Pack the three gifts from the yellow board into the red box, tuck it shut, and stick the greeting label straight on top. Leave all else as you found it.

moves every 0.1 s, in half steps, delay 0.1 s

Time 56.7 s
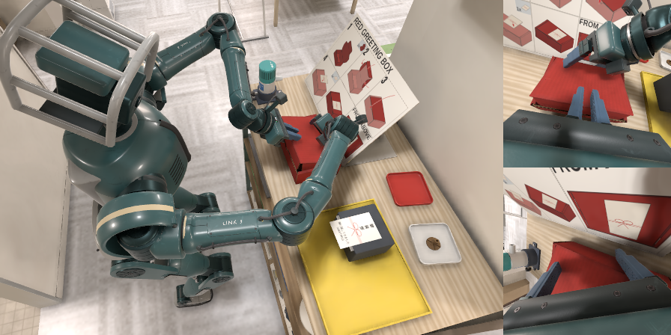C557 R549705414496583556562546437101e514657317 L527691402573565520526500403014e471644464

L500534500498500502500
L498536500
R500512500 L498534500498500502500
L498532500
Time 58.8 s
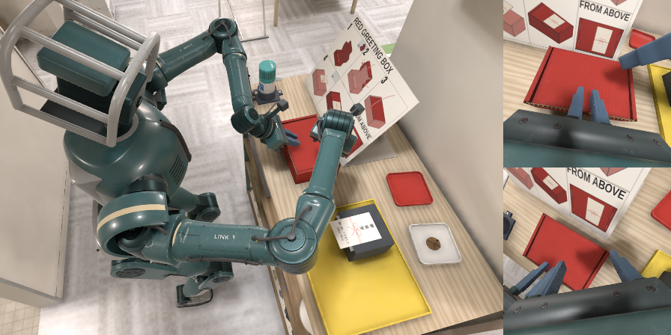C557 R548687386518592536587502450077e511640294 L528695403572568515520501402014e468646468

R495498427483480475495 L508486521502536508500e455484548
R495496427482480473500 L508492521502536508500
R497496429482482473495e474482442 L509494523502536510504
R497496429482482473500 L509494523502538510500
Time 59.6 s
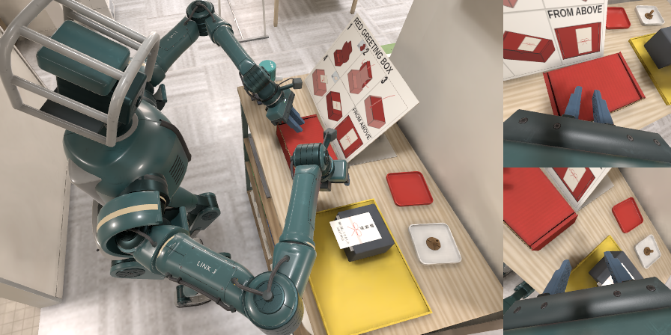C557 R547685356545587523589459480062e502636271 L531691412563576483469504405021e453643483

R497494429482482473495 L507494523502538510500
R496494429482480473500 L507492523504538507500
R496494429482480473496 L505494523504536507503
R496494433483482475500 L505496523504534509500
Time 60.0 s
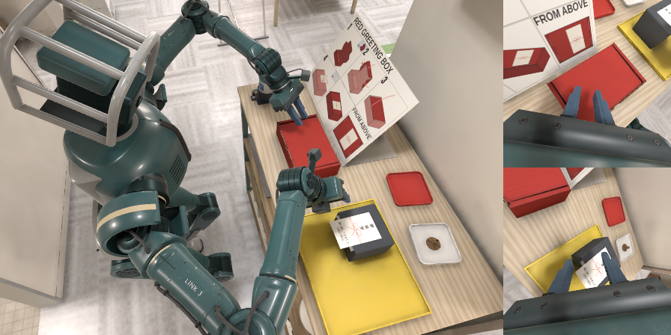C557 R546683339560577519579438501048e489641254 L533689418549581467441502419027e449645485

R498494439485484477500 L505494523504534507500
R498496453488488482500 L504496518501526506500
R497498468491492488500 L502496510501518504500
R499498486 L501498504
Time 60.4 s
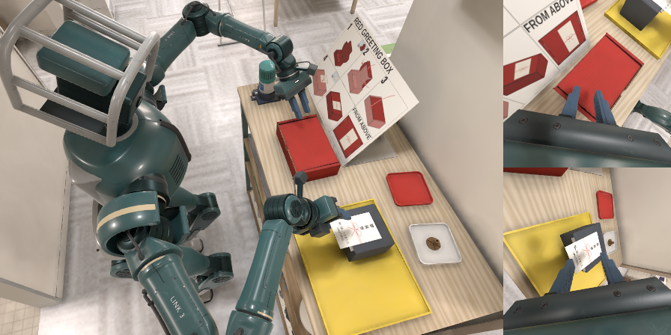C557 R546682328569570519568428515048e481645247 L533688422537583459426500433027e450646485

R499500496500498498497
L500500500500500500500
hold
L500500500
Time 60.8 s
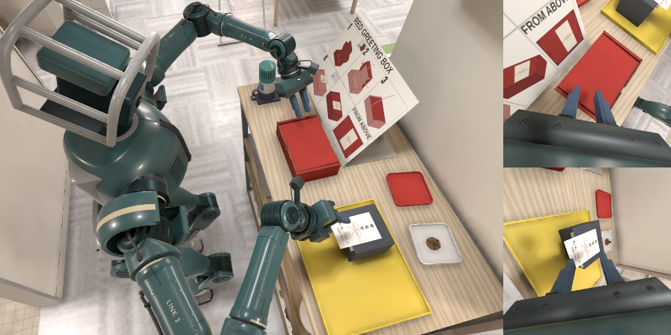C557 R546682326571568519565427518045e479647245 L533688422535584458423500436027e450646485

hold
hold
R502514500e500496500
R502530498
R504542499500502500500
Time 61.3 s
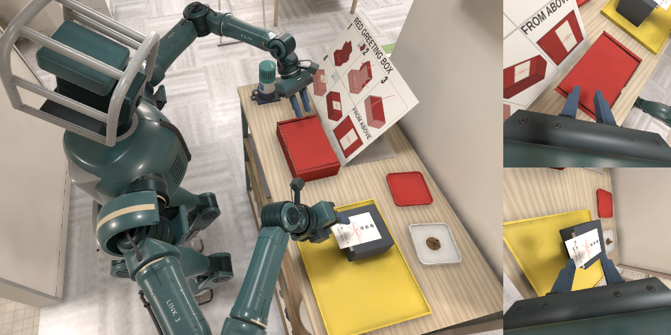C557 R546685326571568519566427518045e479646245 L533688422535584458423500436027e450646485

R504550499
R511544502
R517532505
R517524505
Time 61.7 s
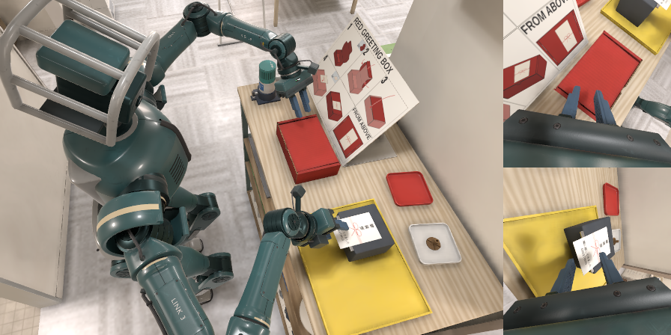C557 R548693326571568519566427517045e480648246 L533688422535584458423500436027e450646485

R515518503500500500485
R509510502
R504500501500500500472
R502492500
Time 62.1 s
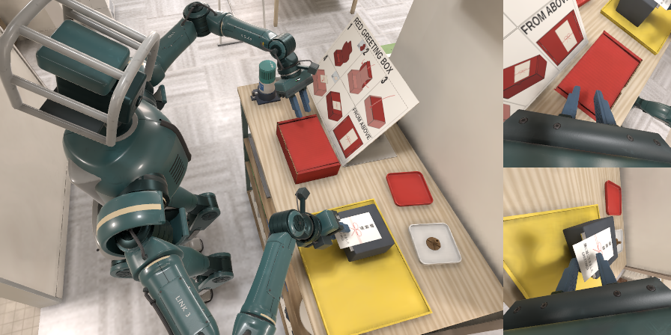C557 R550697327570569519566427517025e483649247 L533688422535584458423500436027e450646485

R504486501500500498475
R511486502
R513490501
R506498501
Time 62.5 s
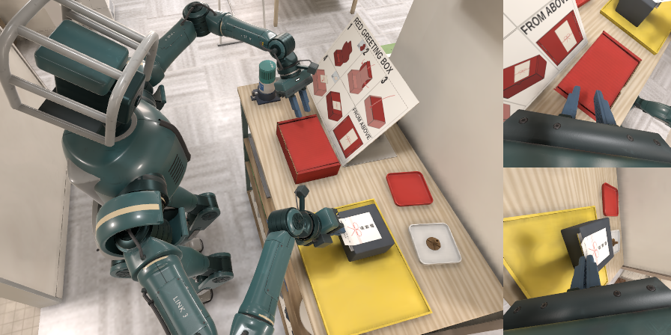C557 R551693327571568519565426518000e482648247 L533688422535584458423500436027e450646485

R504502499
hold
hold
hold
R504484499
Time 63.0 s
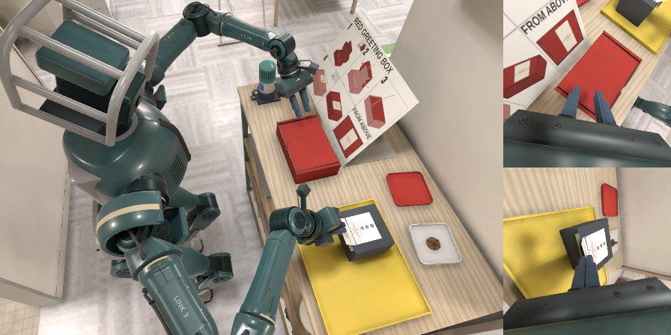C557 R551693327571568519566427518000e483648247 L533688422535584458423500436027e450646485

R504464501
R506438501
R503424505e498470502
R495422524500500502500
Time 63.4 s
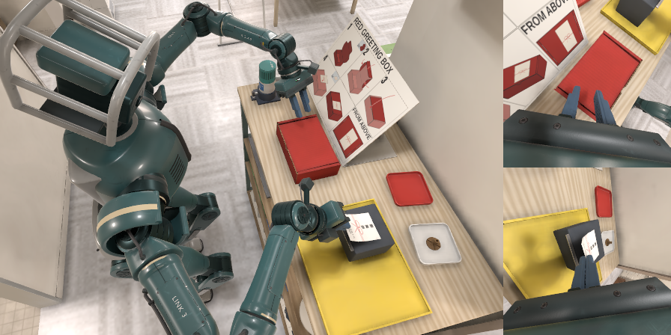C557 R551683327571568519566427517000e482646247 L533688422535584458423500436027e450646485

R485434546499500504500
R474460573499500506500
R466482591499500506500
R463494598499500504500e555452578
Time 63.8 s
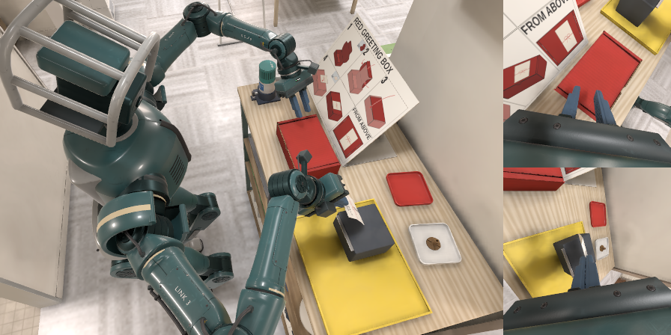C557 R547672339569570518568429518000e488637254 L533688422535584458423500436027e450646485

R465498599498498502500e550454584
R467502599500498498500
R470510600501500496500
R474516599504500491500
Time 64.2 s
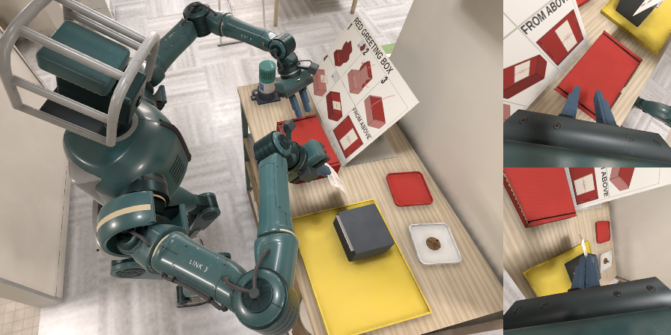C557 R540672360568571518568429519000e499628272 L533688422535584458423500436027e450646485

R476520599503500487500
R477522597505500483500e529492608
R479526596505498483500e519494612
R480526592505498483500e515506609
